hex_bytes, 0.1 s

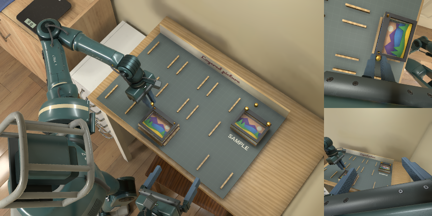R -19 1090 271, 47 26 85, 86 -34 -37, 110. L -117 1392 627, 27 94 -22, -62 0 -78, 14. Base. Camera 2379, -5 92 40, 100 5 0

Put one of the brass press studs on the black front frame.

800800800800800800000800800800800800800EA7800800800
